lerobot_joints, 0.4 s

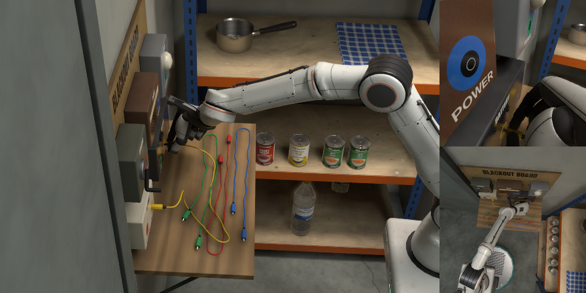R joints 14 33 87 -51 35 100, 803 -239 70, 47 16 -87, 15 -98 -10, 0, tips 23 52 155, 26 79 158, 9 64 89, -14 61 80, -32 60 72. Torso joints 481. Base. Camera 492 1005 1160, 10 -75 -65, -99 -14 1
{"j1.pos": 14.5, "j2.pos": 32.8, "j3.pos": 86.7, "j4.pos": -50.7, "j5.pos": 34.8, "j6.pos": 100.3, "grip.pos": 0, "thumb_x.pos": 22.7, "thumb_y.pos": 52.5, "thumb_z.pos": 154.5, "index_x.pos": 25.7, "index_y.pos": 79.2, "index_z.pos": 157.8, "middle_x.pos": 9.3, "middle_y.pos": 64.0, "middle_z.pos": 89.2, "ring_x.pos": -14.1, "ring_y.pos": 60.9, "ring_z.pos": 79.9, "little_x.pos": -31.6, "little_y.pos": 59.6, "little_z.pos": 72.4, "t1.pos": 481.2, "forward.pos": 0.0, "left.pos": 0.0, "turn_left.pos": 0.0}

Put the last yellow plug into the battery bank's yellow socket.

{"j1.pos": 14.3, "j2.pos": 34.0, "j3.pos": 84.9, "j4.pos": -50.2, "j5.pos": 35.0, "j6.pos": 99.7, "grip.pos": 0, "thumb_x.pos": 28.4, "thumb_y.pos": 73.8, "thumb_z.pos": 142.5, "index_x.pos": 31.1, "index_y.pos": 56.0, "index_z.pos": 141.8, "middle_x.pos": 9.3, "middle_y.pos": 63.9, "middle_z.pos": 89.8, "ring_x.pos": -14.2, "ring_y.pos": 61.1, "ring_z.pos": 79.6, "little_x.pos": -30.5, "little_y.pos": 58.8, "little_z.pos": 73.1, "t1.pos": 481.2, "forward.pos": 0.0, "left.pos": 0.1, "turn_left.pos": 0.0}
